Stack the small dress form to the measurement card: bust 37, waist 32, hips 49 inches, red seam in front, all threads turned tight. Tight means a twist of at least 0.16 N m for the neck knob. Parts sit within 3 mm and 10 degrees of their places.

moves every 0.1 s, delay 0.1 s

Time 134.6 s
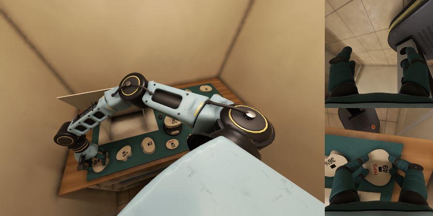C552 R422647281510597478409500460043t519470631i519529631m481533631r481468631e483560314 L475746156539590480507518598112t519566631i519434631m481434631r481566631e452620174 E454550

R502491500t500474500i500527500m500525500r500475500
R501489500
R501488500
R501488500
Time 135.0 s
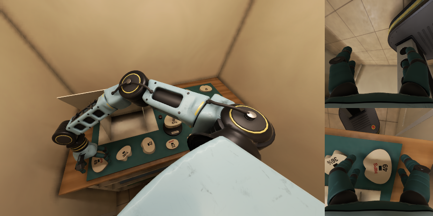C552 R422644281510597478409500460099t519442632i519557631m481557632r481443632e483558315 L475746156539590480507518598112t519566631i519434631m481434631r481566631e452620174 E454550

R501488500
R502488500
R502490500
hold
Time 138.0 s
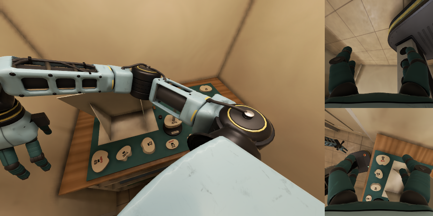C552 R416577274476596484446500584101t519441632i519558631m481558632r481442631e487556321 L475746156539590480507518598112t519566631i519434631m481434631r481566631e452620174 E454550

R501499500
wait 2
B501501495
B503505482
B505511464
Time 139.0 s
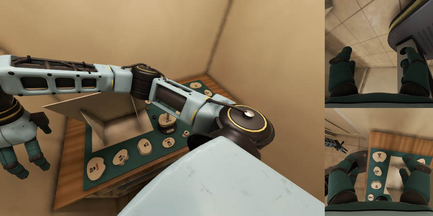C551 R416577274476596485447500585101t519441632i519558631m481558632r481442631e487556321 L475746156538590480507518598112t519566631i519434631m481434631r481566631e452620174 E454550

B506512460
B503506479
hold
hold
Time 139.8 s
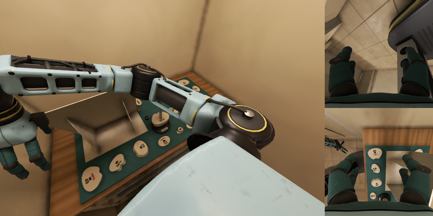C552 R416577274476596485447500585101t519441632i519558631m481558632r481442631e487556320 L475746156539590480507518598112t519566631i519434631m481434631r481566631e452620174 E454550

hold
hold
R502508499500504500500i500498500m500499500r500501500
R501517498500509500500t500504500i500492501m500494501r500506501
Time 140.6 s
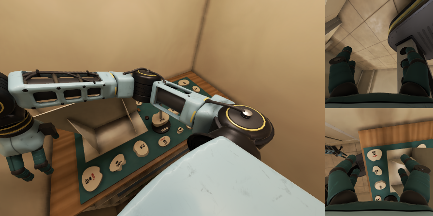C552 R415585273473596489460500592095t519443632i519554632m481555632r481445632e488560321 L475746156539590480507518598112t519566631i519434631m481434631r481566631e452620174 E454550

R501534496499524501500
R501533496500524501500i500502500
R501532497500524501500
R501532497500524502500
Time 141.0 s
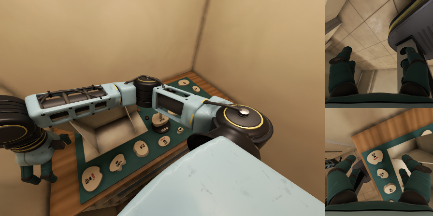C552 R415598272470595497489500599099t519443631i519558631m481557631r481443631e488567320 L475746156539590480507518598112t519566631i519434631m481434631r481566631e452620174 E454550

R501531497500523502500
R502531496500523502500e499512494
R502531496500523501500
R502531496500524501500
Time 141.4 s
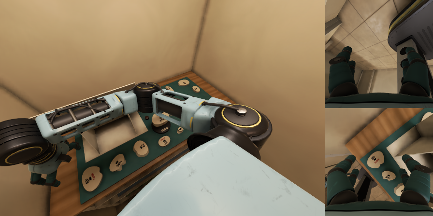C552 R415608271469595505516500599099t519443631i519558631m481557631r481443631e488572318 L475746156539590480507518598112t519566631i519434631m481434631r481566631e453620174 E454550

R502531497500524501500
R502531497501524501500
R503531497501524501500
R503531497501524501500
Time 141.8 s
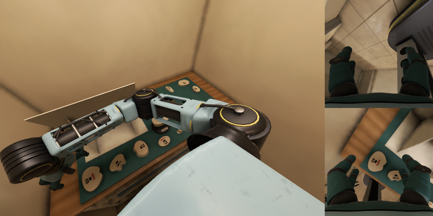C552 R415617270470595512538500592099t519443631i519558631m481557631r481442631e487575315 L475746156539590480507518598112t519566631i519434631m481434631r481566631e453620175 E454550

R503532497501523501500
R502533497500523501500e503535476
R502533498500522501500e508547468
R503532498500521501500e512552462
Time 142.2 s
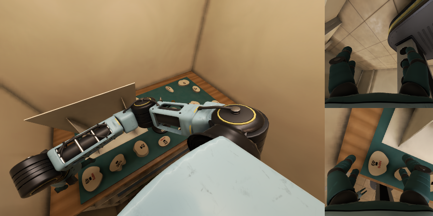C552 R415629270474594521564500577099t519443631i519558631m481557631r481442631e487586307 L475746156539590480507518598112t519566631i519434631m481434631r481566631e452620174 E454550

R504528499501517501500e513543465
R504523500501513501500e511531471
R503515501501508501500e507519481
hold
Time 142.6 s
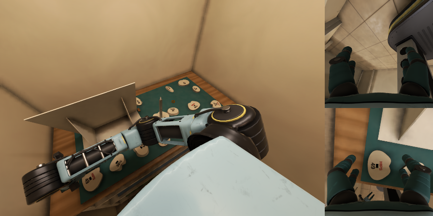C551 R416637270477594525575500566099t519443631i519558631m481557631r481442631e490596299 L475746156539590480507518598112t519566631i519434631m481434631r481566631e452620174 E454550

hold
hold
hold
R502507499
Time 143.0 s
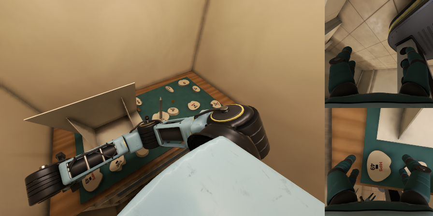C551 R416638270478594526576500565099t519443631i519558631m481557631r481442631e492598297 L475746156539590480507518598112t519566631i519434631m481434631r481566631e452620174 E454550

R501516499501500500500
R501524499
R501528500
R501525500
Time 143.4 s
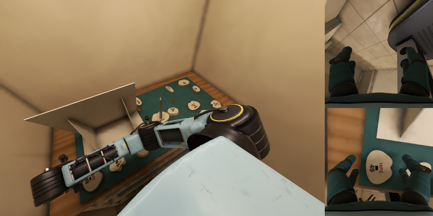C551 R416644269478594527576500565099t519443631i519558631m481557631r481442631e492600295 L475746156539590480507518598112t519566631i519434631m481434631r481566631e452620174 E454550

R502521500t500507500i500494500m500494500r500506500e506508493
R502514500t500513500i500488500m500488500r500512500e505508492
Rt500513500i500488500m500488500r500512500e505507492
R501503500t500513500i500488500m500488500r500512500
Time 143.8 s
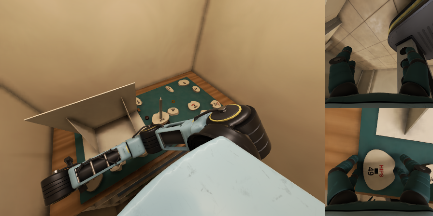C551 R416650269478594527576500565079t519454631i519549631m481548631r481452631e494602293 L475746156539590480507518598112t519566631i519434631m481434631r481566631e452620174 E454550

Rt500513500i500488500m500495500r500512500
Rt500513500i500488500m500501500r500499500
Rt500505500i500488500r500499500
Rt500505500i500495500
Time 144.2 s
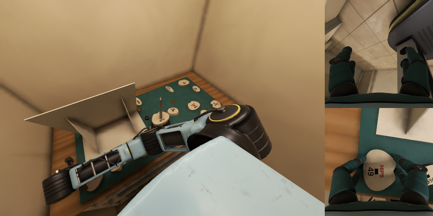C551 R416650270478594527576500565054t519467631i519537631m481549631r481453631e494603293 L475746156539590480507518598112t519566631i519434631m481434631r481566631e453620175 E454550

Ri500495500
Rt500502500m500495501r500505501
Rt500504500i500492499m500490501r500510501
Rt500504499m500490500r500510500
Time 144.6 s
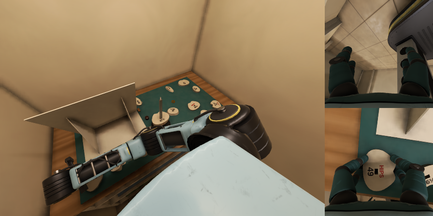C551 R416650269478594527576500565045t519470631i519531631m481548631r481453631e494603293 L475746156539590480507518598112t519566631i519434631m481434631r481566631e453620175 E454550

Rt500503499m500490500
hold
hold
R501500500500497500500
R501499500500494500500
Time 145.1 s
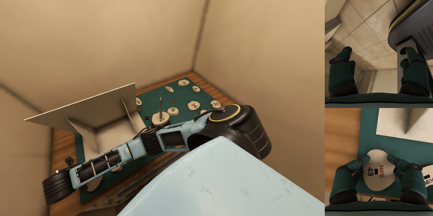C551 R416650270478594527576500565035t519474630i519526630m481547631r481454631e494603293 L475746156539590480507518598112t519566631i519434631m481434631r481566631e453620175 E454550

R500499500500489500500
R500499500499486500500
R499500499499484500500
R499500499500484500500
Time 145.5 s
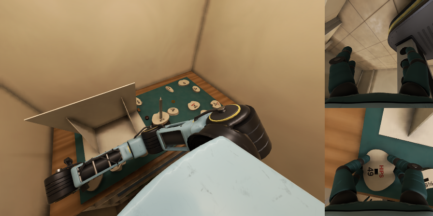C551 R415650269476594524570500572035t519474630i519525630m481547631r481454631e495603294 L475746156539590480507518598112t519566631i519434631m481434631r481566631e453620175 E454550

R499499499500483500500
R499499500500483501500
R499499500500483501500
R500500499499483500500
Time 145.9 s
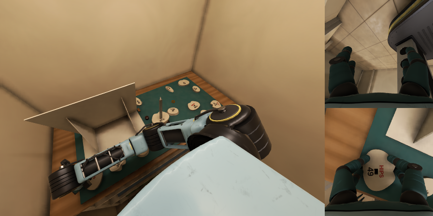C551 R414650269471594518553500585035t519474630i519525630m481547631r481454631e497603298 L475746156539590480507518598112t519566631i519434631m481434631r481566631e453620175 E454550

R500500499500483500500
R500500499500483500500
R499499499500483500500e501496511
R500499499499483500500
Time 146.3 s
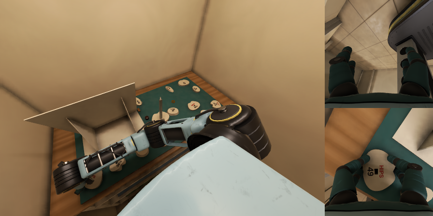C551 R414651268469594513539500592035t519474630i519525630m481547631r481454631e497603300 L475746156539590480507518598112t519566631i519434631m481434631r481566631e453620175 E454550

R499499499499483500500
R500499498499483500500
R500499499500483501500
R500499499500483501500
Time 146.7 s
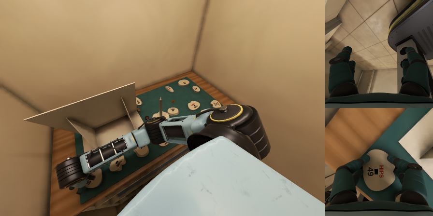C551 R413650268467594507521500598035t519474630i519525630m481547631r481454631e498601303 L475746156539590480507518598112t519566631i519434631m481434631r481566631e452620174 E454550

R500500499500483501500
R500500498500484500500
R500500498500484500500
R500499498500484500500
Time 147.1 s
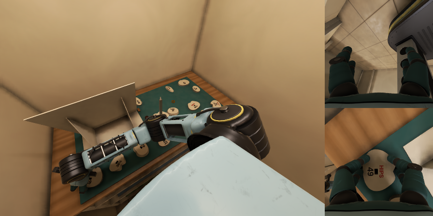C551 R413650267466594501502500600035t519474630i519525630m481547631r481454631e498600305 L475746156539590480507518598112t519566631i519434631m481434631r481566631e452620174 E454550

R500499499500486500500e499494507
R500499499500489500500
R501500499499493500500
hold
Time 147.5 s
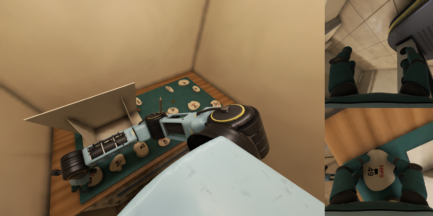C552 R413650266466594495485500599035t519474630i519525630m481547631r481454631e498599307 L475746156539590480507518598112t519566631i519434631m481434631r481566631e452620174 E454550

hold
hold
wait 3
R501499500t500497501i500502500m500492501r500507501
R501498500t500487502i500514502m500499501r500501501
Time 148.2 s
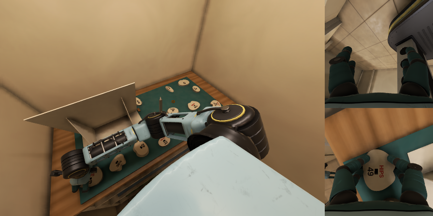C551 R413650266466594494483501598035t519474630i519525630m481547631r481454631e498599307 L475746156539590480507518598112t519566631i519434631m481434631r481566631e452620174 E454550

Rt500475501i500526501m500506500r500493500
Rt500475500i500527500m500508500r500491500
R502499500500500503500i500519499m500508499r500491499
R503499500500500506500m500505500r500495500
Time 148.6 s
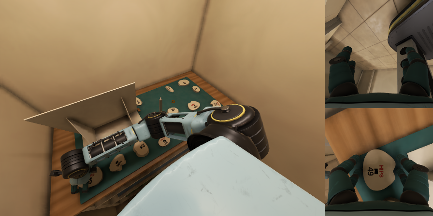C551 R412650266466594493483501598089t519447631i519552632m481554631r481446631e498599307 L475746156539590480507518598112t519566631i519434631m481434631r481566631e452620174 E454550

R504499501499500509500m500502500
R504499500498500510500
R503499500498500511500
R503499500498500512500
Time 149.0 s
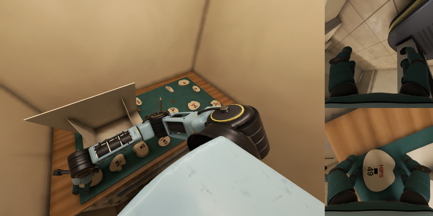C552 R413650266457590492483500598094t519445631i519555631m481556631r481444631e503601310 L475746156539590480507518598112t519566631i519434631m481434631r481566631e452620174 E454550

R504500501498500512500
R504500500498500512500
R504500500498500512500
R504500500498500512500
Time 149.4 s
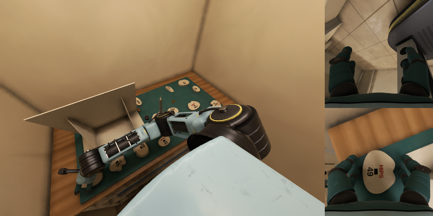C552 R413650267447584491483500599095t519445631i519555631m481556631r481444631e507603311 L475746156539590480507518598112t519566631i519434631m481434631r481566631e452620174 E454550

R503500501498500512500
R504500500498500512500
R504500501498500512500
R504500500498500512500e518506503
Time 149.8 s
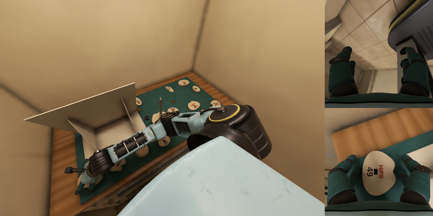C552 R414650267436576489483500599095t519445631i519555631m481556631r481444631e513606313 L475746156539590480507518598112t519566631i519434631m481434631r481566631e452620174 E454550

R503500501499500512500e518506502
R503500500499500512500
R503500500499500511500
R503500499498500509500t500506500i500494500m500494500r500505500
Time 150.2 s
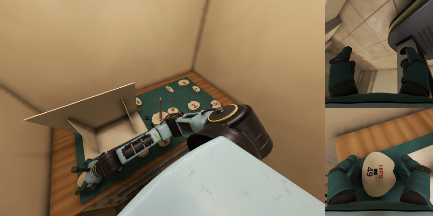C552 R414650267427567488483500599095t519445631i519555631m481556631r481444631e519608313 L475746156539590480507518598112t519566631i519434631m481434631r481566631e452620174 E454550

R503500500499500506500t500512500i500488500m500488500r500511500
R502501500t500512500i500488500m500488500r500511500
Rt500512500i500488500m500488500r500511500
Rt500512500i500488500m500501500r500499500
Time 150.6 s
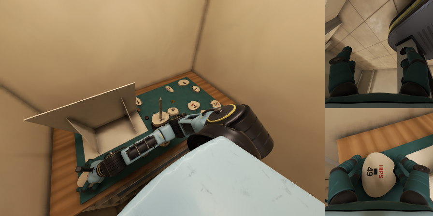C552 R414650267423562487483500599069t519458631i519543631m481547631r481452631e523610313 L475746156539590480507518598112t519566631i519434631m481434631r481566631e452620174 E454550

Rt500512500i500488500
Rt499500500i500497500m500498500r500501500
Rt500500499i500498499m500491500r500508500
Rt500500499i500497499m500488500r500510500
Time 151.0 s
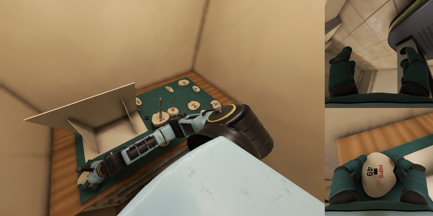C552 R415650267423562487483500599053t518465631i519535631m481548631r481451631e523610313 L475746156539590480507518598112t519566631i519434631m481434631r481566631e452620174 E454550

R501498500t500505499i500493499m500487500r500513500
R501496500
R501492500t500503500i500496500
R501488500
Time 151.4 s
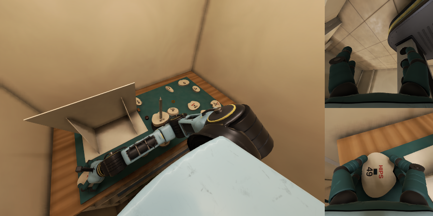C552 R415649267423562487483500599044t518469630i519529630m481546631r481452631e523609313 L475746156539590480507518598112t519566631i519434631m481434631r481566631e452620174 E454550

R501486500
R501486500
R501490500e498496504
Re499497503
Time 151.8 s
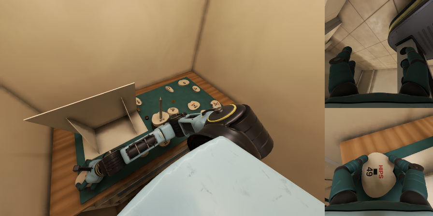C551 R415645267423562487483500599042t519470630i519528630m481546631r481452631e523609314 L475746156539590480507518598112t519566631i519434631m481434631r481566631e452620174 E454550

hold
hold
hold
hold
hold
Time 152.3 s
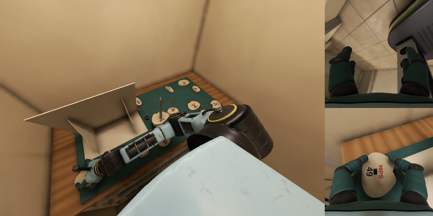C552 R415645267423562487483500599042t519470630i519528630m481546631r481452631e522608314 L475746156539590480507518598112t519566631i519434631m481434631r481566631e453620175 E454550

hold
R505488503500499501500
R509476507500498501500
R517462515500496500500e511483526
R524454521500495500500e517476534
R531449527500495500500e524470538
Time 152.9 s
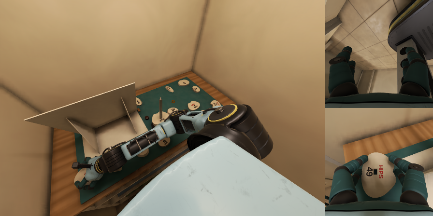C551 R418637270423561485480500598042t519470630i519528630m481546631r481452631e525604321 L475746156539590480507518598112t519566631i519434631m481434631r481566631e452620174 E454550

R535448530500495500500e530466538
R538449533500495500500e536462536
R540451534500495500500e541458533
R541452535500495500500 Le499500499
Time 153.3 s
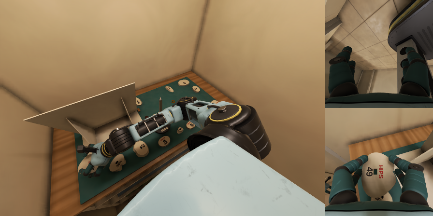C552 R428621279423561481475500597042t519470630i519528630m481546631r481452631e536593332 L475746156539590480507518598112t519566631i519434631m481434631r481566631e453620174 E454550

R542454536500495500500
R544456537500495500500
R545458538500495500500
R546460539500494500500
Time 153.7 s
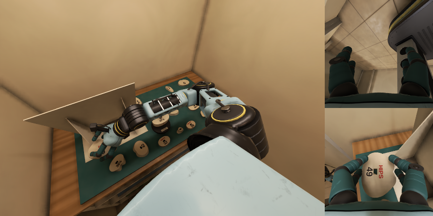C552 R442606291425561477470500595042t519470630i519528630m481546631r481452631e553577339 L475746156539590480507519598112t519566631i519434631m481434631r481566631e452620174 E454550

R546462540500494500500
R547464542500494500500
R547466543500495500500
R548469543500495500500
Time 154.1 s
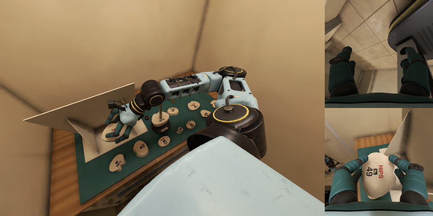C552 R456595304427562472464500593042t519470630i519528630m481546631r481452631e573561335 L475746156538590480507519598112t519566631i519434631m481434631r481566631e452620174 E454550

R548471544500495500500
R549474545500494500500
R550476546500494501500
R551480546500493501500e527480469
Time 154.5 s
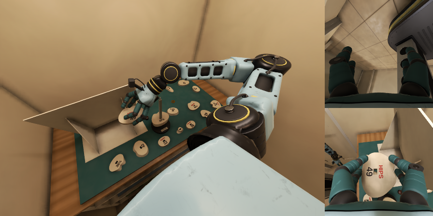C552 R470587317428562469460500592042t519470630i519528630m481546631r481452631e585550327 L475746156538590480507518598112t519566631i519434631m481434631r481566631e452620174 E454550

R551484546500493501500
R550491545500493501500
R546497542500494500500
R538504534500494500500
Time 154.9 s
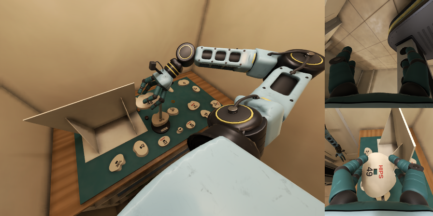C552 R488582333430562463452499588042t519470630i519528630m481546631r481452631e593544317 L475746156538590480507518598112t519566631i519434631m481434631r481566631e451620174 E454550

R528508525500495500500
R516507515500496500500
R508505507
hold
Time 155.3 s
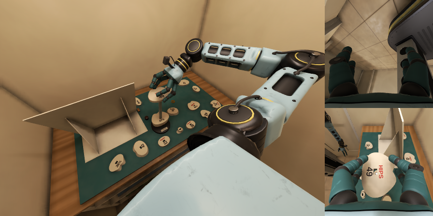C552 R496584341432561459448499585042t519470630i519528630m481546631r481452631e593544317 L475746156538590480507519598112t519566631i519434631m481434631r481566631e451620173 E454550

hold
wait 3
R499499499
R498499498
hold
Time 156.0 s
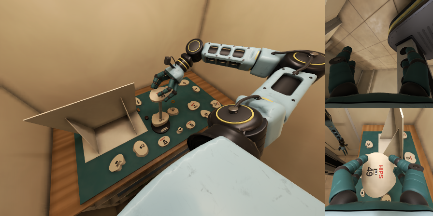C552 R497584341433561459447499585042t519470630i519528630m481546631r481452631e593544317 L475746156538590480507519598112t519566631i519434631m481434631r481566631e451620173 E454550

hold
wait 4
R498500499
R497500498
R497501498
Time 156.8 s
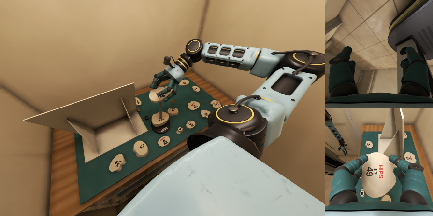C552 R496584341433561459447499585042t519470630i519528630m481546631r481452631e593544317 L475746156538590480507518598112t519566631i519434631m481434631r481566631e451620173 E454550

R498501498
R499502498
R499503498
R500505499
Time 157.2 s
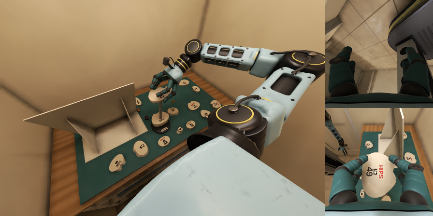C552 R496585341433561459447499585042t519470630i519528630m481546631r481452631e593545317 L475746156538590480507518598112t519566631i519434631m481434631r481566631e451620173 E454550

R500508499
R500510499
R500512499
R499512499
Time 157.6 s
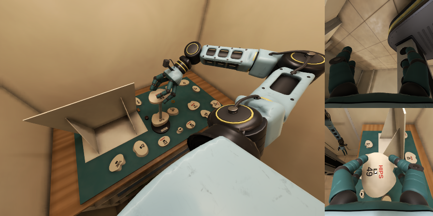C552 R496587341433561459447499585042t519470630i519528630m481546631r481452631e593545318 L475746156538590480507518598112t519566631i519434631m481434631r481566631e451620173 E454550

R500513499
R500518499
R500525499
R500537499
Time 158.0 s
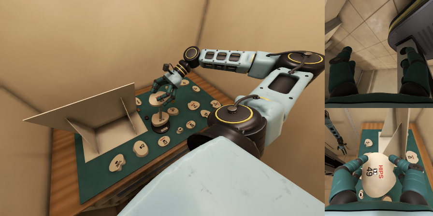C552 R496592341433561459447499585042t519470630i519528630m481546631r481452631e592545318 L475746156538590480507518598112t519566631i519434631m481434631r481566631e451620173 E454550

R500549499
R500559499
R500564499
R500562499500500499500
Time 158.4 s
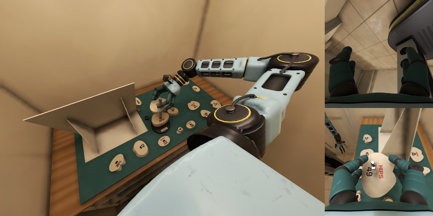C552 R495605341433561458447499585042t519470630i519528630m481546631r481452631e591547321 L475746156538590480507518598112t519566631i519434631m481434631r481566631e451620173 E454550

R501557499
R501546499
R501534499i500501500
Rt500494501i500507501m500493501r500507501
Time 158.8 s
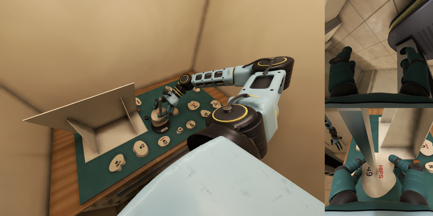C552 R496624341433561458447500585042t519470630i519528630m481546631r481452631e586553326 L475746155538590480507519598112t519566631i519434631m481434631r481566631e451620173 E454550

R500507498t500483502i500519502m500502501r500498501
Rt500476500i500525500m500509500r500493500
Rt500481500i500521500m500509500r500492500
hold
